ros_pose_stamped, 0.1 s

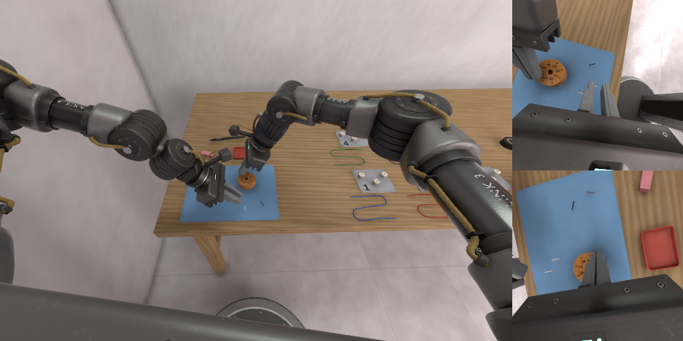R 549 106 844, -7 43 -90, 99 16 0, 1. L 423 99 876, 11 -60 -79, -99 -17 -1, 13. Camera 126 9 1361, 64 8 -77, 12 -99 0
right_pose: {position: {x: 0.5490, y: 0.1060, z: 0.8442}, orientation: {x: -0.630, y: -0.743, z: -0.147, w: 0.171}}
right_gripper: {position: 0.0008}
left_pose: {position: {x: 0.4234, y: 0.0990, z: 0.8756}, orientation: {x: 0.722, y: -0.611, z: 0.250, w: 0.207}}
left_gripper: {position: 0.0125}

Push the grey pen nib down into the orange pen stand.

right_pose: {position: {x: 0.5492, y: 0.1062, z: 0.8430}, orientation: {x: -0.630, y: -0.743, z: -0.144, w: 0.173}}
right_gripper: {position: 0.0138}
left_pose: {position: {x: 0.4236, y: 0.0992, z: 0.8754}, orientation: {x: 0.722, y: -0.611, z: 0.250, w: 0.207}}
